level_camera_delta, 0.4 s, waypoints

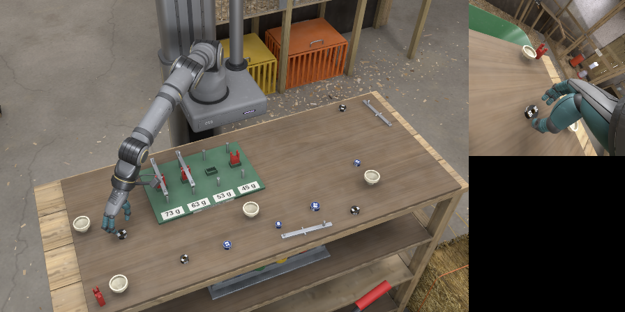R -321 1098 813, 0 100 1, -58 1 -81, 38, tips 12 14 104, 20 65 105, 5 65 105. Base. Camera 1160, 0 72 70, 100 1 0

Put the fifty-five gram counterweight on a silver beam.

R499537494499498500501t500500500i500500500m500500500 B500500500
